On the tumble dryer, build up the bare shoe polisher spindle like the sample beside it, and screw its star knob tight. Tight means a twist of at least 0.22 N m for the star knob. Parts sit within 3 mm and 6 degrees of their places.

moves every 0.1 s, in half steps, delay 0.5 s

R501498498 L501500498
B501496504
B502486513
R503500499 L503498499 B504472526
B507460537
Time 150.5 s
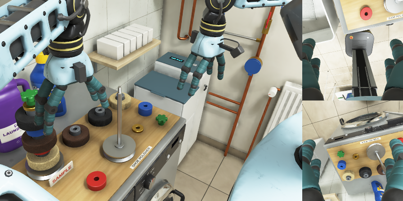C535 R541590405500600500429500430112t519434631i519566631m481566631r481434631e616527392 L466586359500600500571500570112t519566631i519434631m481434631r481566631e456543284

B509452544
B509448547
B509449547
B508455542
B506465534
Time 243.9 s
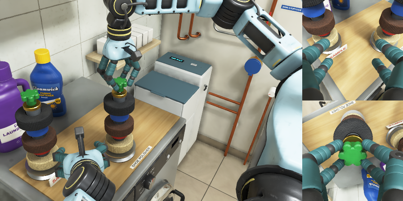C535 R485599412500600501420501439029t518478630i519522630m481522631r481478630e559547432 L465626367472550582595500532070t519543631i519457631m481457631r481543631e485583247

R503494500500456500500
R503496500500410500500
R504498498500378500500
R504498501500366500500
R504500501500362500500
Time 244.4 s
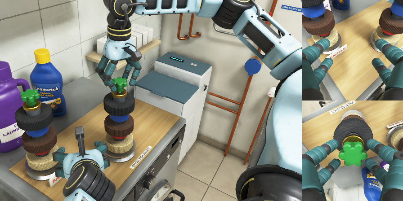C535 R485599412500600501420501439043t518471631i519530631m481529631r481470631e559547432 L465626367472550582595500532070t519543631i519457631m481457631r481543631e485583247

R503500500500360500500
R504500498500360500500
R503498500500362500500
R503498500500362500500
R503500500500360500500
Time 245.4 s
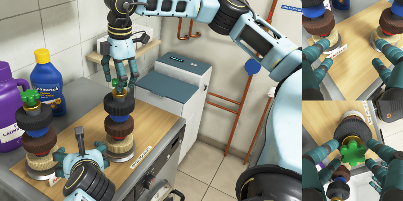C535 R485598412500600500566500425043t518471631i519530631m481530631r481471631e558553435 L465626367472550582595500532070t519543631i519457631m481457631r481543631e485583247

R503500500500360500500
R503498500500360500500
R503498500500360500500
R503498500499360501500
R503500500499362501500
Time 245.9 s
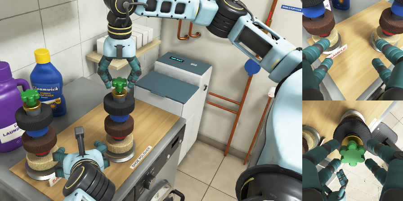C535 R485598412500600500598500518043t518471631i519530631m481530631r481471631e557555436 L465626367472550582595500532070t519543631i519457631m481457631r481543631e485583247

R504500501500362500500
R503500500500362500500
R503498500500360500500
R503500500500360500500e499504499
R503500500500360500500
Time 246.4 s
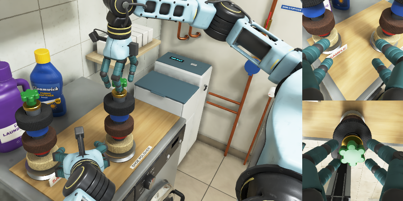C535 R485598412500600500534500594043t518471631i519530631m481530631r481471631e556558436 L465626367472550582595500532070t519543631i519457631m481457631r481543631e485583247

R503498500500360500500t500501500i500499500r500501500
R503498500500360500500t500505499i500492498m500493499r500508498
R503500500500368500500t500502500i500498500m500497501r500502500
R504500501500408500500t500506499i500490498m500491499r500509498
R504500501500452500500t500499500i500501500m500501500r500498500
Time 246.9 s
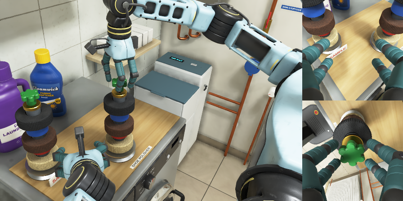C535 R485598412500600500437500578043t518471631i519530631m481530631r481471631e555560436 L465626367472550582595500532070t519543631i519457631m481457631r481543631e485583247

Ri500502500m500502500
R503498500500496500500t500505501i500501501m500496501r500504501
Rt500504500i500497500m500497500r500503500
Rt500508498i500486497m500487497r500513497
Rt500513495i500478492m500480493r500520493
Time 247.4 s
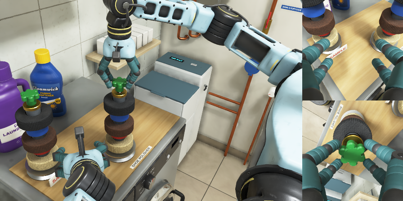C535 R485598412500600500400500493035t518474631i519525631m481525631r481475631e555562436 L465626367472550582595500532070t519543631i519457631m481457631r481543631e485583247

R503500500t500510497i500484495m500485495r500514495
Rt500509497m500488496r500511496
Rr500509497
hold
hold
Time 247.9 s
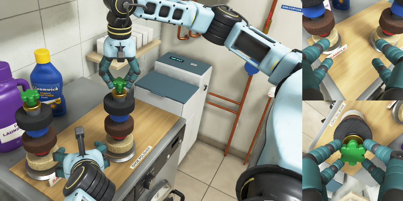C535 R485598412500600500401500486030t518477631i519523631m481522631r481478631e555562436 L465626367472550582595500532070t519543631i519457631m481457631r481543631e485583247

hold
hold
R506498500
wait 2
R506498500500546500500t500511496i500482493m500485494r500512495
R506498500500592500500t500513495i500480492m500483493r500515494
R506498500500626500500i500479492m500482493r500516494
R506498500500636500500t499513496
R506498500500640500500r500511496e500490497
R504498498500640500500
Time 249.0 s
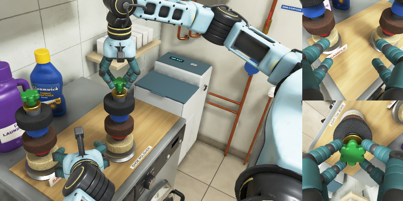C535 R485598412500600500401500487027t519478630i519521630m481519630r481482629e555562436 L465626367472550582595500532070t519543631i519457631m481457631r481543631e485583247

R503498500500640500500
R503498500500640500500
R503498500500640500500
R503498500501640501500
R503498500501640501500e504486498
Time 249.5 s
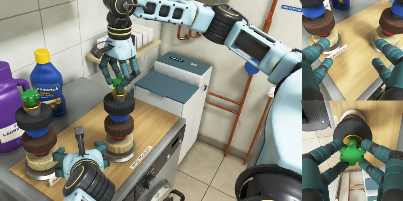C535 R485598412501600500429500570026t519479630i519521630m481518630r481486629e556561436 L465626367472550582595500532070t519543631i519457631m481457631r481543631e485583247

R503498500500640500500
R503498500500640500500
R501498501500640500500
R501498501500638500500
R503498503500638500500
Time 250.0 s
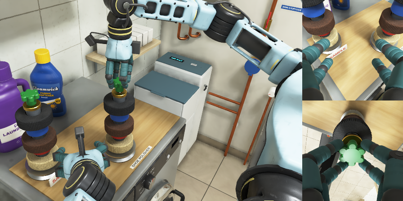C535 R485598412500600500524500597026t519478630i519520630m481518630r481486629e556559436 L465626367472550582595500532070t519543631i519457631m481457631r481543631e485583247

R503498503500640500500
R503498503500640500500e503482494
R503498503500640500500t499514495i501479491m501483493r501510496
R504498504500640500500
R504498504500640500500
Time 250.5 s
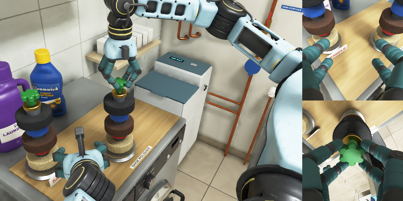C535 R485598412500600499596500529026t519478630i519520630m481518630r481486629e557557436 L465626366472550582595500532070t519543631i519457631m481457631r481543631e485582247

R504498504500640500500
R504498504500638500500
R504498504500638500500t499513495i501479491m501483493r501509496
R506498503500640500500i501479491m501483493r501509496
R506498503500640500500i501479491m501483493r501509496
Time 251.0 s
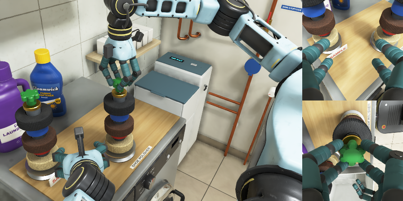C535 R485599411500600500574500433026t519478630i519520630m481518630r481486629e558553435 L465626366472550582595500532070t519543631i519457631m481457631r481543631e485583247

R507498504500640500500i501479491m501483493r501509496e500480489
R507498501500632500500i501479491m501483493r501509496e501480487
R507498501500594500500i501479491m501483493r501509496
Rt499513496i501479491m501483493r501509497
Ri501479491m501483493r501509497
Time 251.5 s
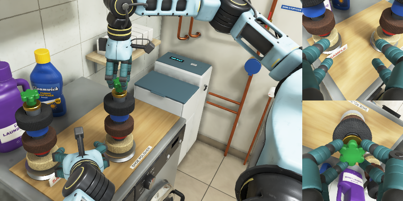C535 R485599412500600500481500402026t519478630i519520630m481518629r481486629e558551435 L465626367472550582595500532070t519543631i519457631m481457631r481543631e485583247

R507496501500504500500i501479491m501483493r501509497
Ri501479491m502483493r502509497
Ri502479491m502483493r502509496
Rt499507498i501489496m501491497r501505498
Rt500501500i500499500m500501500r500500499
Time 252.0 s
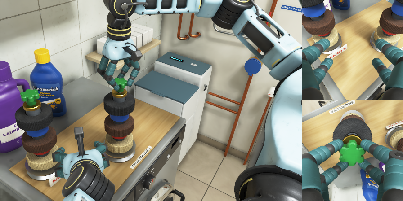C535 R485599412500600500421500439026t519478630i519520630m481518629r481486629e559547433 L465626367472550582595500532070t519543631i519457631m481457631r481543631e485583247

Rt500498500i500502500m500502500r500498500
Rt500496500i500503500m500504500r500496500
Rt500493500i500506500m500507500r500488501
Rt499492501i500506500m500509501r500484502
Rt499496501i500507500m500510501r500483502
Ri500503501m500506501r500491502
R501502501500474500500t500501500m500502500r500498501
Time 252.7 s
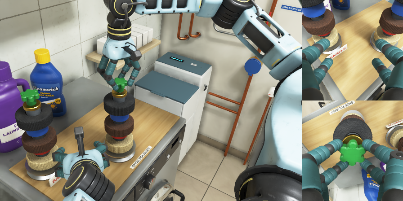C535 R485599412500600500420500440030t519477630i519523630m481521630r481485628e559547433 L465626367472550582595500532070t519543631i519457631m481457631r481543631e485583247

R501502501500432500500
R503500500500392500500m500499500r500502500
R504498498500370500500
R506498500500364500500
R503498500500362500500
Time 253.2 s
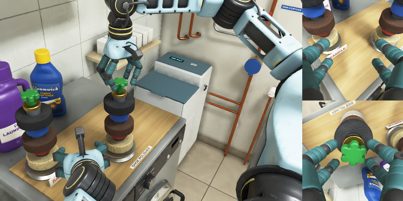C535 R485598412500600500421500439044t518470631i519530631m481531631r481468631e559547433 L465626367472550582595500532070t519543631i519457631m481457631r481543631e485583247

R503500500500362500500
R503500500500362500500
R503500500500362500500
R504500501501360501500
R504498501501360501500e497508503
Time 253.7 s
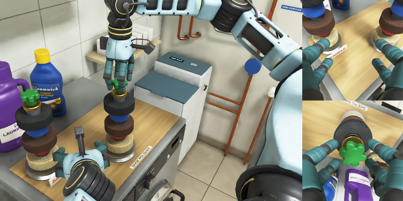C535 R485598412500600500490500401043t519470631i519530631m481530631r481470631e558550434 L465626367472550582595500532070t519543631i519457631m481457631r481543631e485583247

R504498501500360500500
R503498500500362500500
R503500500500362500500
R503500500500362500500
R503500500500362500500
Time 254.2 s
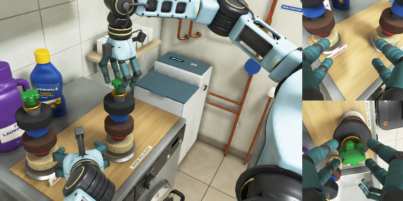C535 R485599412500600500580500440043t519470631i519530631m481530631r481470631e558554435 L465626367472550582595500532070t519543631i519457631m481457631r481543631e485583247

R503498500500362500500
R503500500500362500500
R503498500499360501500
R503498500500360500500
R504500501500362500500
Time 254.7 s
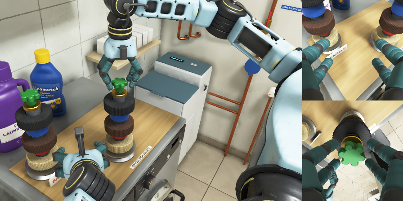C535 R485598412500600500593500538043t519470631i519530631m481530631r481470631e557556436 L465626367472550582595500532070t519543631i519457631m481457631r481543631e485583247

R504500501500362500500e496506499
R503500500500362500500
R503498500500360500500
R503498500500360500500
R503500500499362499500
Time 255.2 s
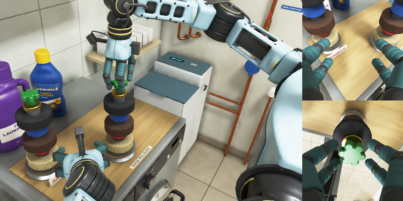C535 R485598412500600500515500599043t519470631i519530631m481530631r481470631e556559436 L465626367472550582595500532070t519543631i519457631m481457631r481543631e485583247

R503500500500362500500t500502500i500496499m500497500r500503500
R503500500500362500500t500507499i500488497m500489498r500512498
R503498500500386500500t500503500i500495499m500495500r500505500
R504498501500430500500t500509498i500486497m500487497r500513497
Rt500498501i500504501m500504501r500496501
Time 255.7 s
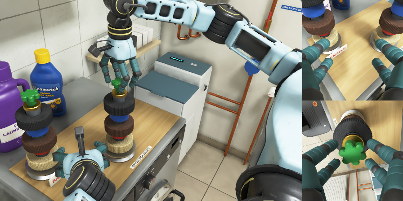C535 R485598412500600500423500564043t519470631i519530631m481530631r481470631e556560436 L465626367472550582595500532070t519543631i519457631m481457631r481543631e485583247

Ri500505501
R504500501500498500500t500508501i500503501m500503501r500498501
Rt500504499i500494499m500494499r500506499
R503500500t500509497i500484496m500484496r500516496
Rt500501500i500491500m500491500r500509500
